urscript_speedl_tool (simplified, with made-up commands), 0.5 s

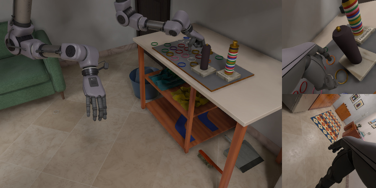R -202 597 713, -19 97 -15, 49 -3 -87, 96, tips 15 -12 123, 26 105 124, 5 106 125, -16 106 122, -40 102 103. L 293 602 1206, 0 100 0, -97 0 -26, 36, tips 15 -12 124, 24 -81 126, 5 -44 74, -11 -40 66, -27 -38 60. Base. Camera 1363, -2 59 80, 100 4 0

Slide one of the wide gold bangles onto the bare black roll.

right: speedl(in_tool([0.000, 0.000, 0.000, 0.00, 0.00, 0.00]), a=5)
right: rq_move(0)
right: set_thumb([0.000, 0.000, 0.000])
right: set_index([0.000, 0.000, 0.000])
right: set_middle([0.000, 0.000, 0.000])
right: set_ring([0.000, 0.000, 0.000])
right: set_little([0.000, 0.000, 0.000])
left: speedl(in_tool([-0.099, -0.053, 0.025, 0.01, 0.00, 0.00]), a=5)
left: rq_move(160)
left: set_thumb([0.000, 0.000, 0.000])
left: set_index([0.000, 0.000, 0.000])
left: set_middle([0.000, 0.000, 0.000])
left: set_ring([0.000, 0.000, 0.000])
left: set_little([0.000, 0.000, 0.000])
set_base([0.000, 0.000, 0.000])
